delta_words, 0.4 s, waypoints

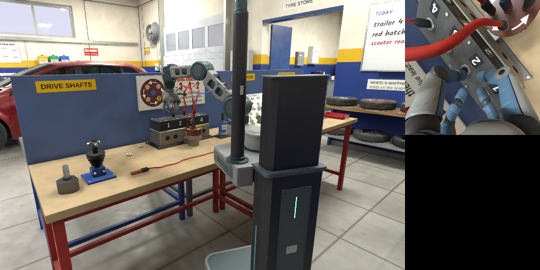R -206 270 1652, -2 87 49, -77 30 -56, 36, tips 0 -29 157, 26 0 157, 0 26 157, -27 0 157. Base. Camera 500, 0 26 97, 100 1 0

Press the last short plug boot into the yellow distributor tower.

R left 12 down 7 near 73 cw 27 tipleft 5 open 2t500501500i503500501m500503501r498500500
